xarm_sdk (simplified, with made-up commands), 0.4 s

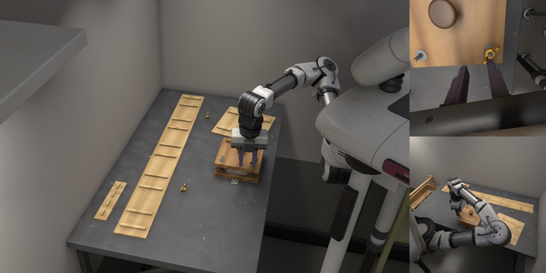R 486 141 84, 0 -1 -100, -71 -70 0, 29. Base. Camera -222 960 987, 60 -53 -60, -66 -75 1
arm.set_servo_cartesian([486.2, 141.0, 84.5, 179.8, -0.6, -45.4])
arm.set_gripper_position(220)
base.move(0.0, 0.0, 0.0)

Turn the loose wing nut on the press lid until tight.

arm.set_servo_cartesian([513.4, 124.1, 84.4, 179.9, -0.5, -36.6])
arm.set_gripper_position(216)
base.move(0.1, 0.1, 0.0)
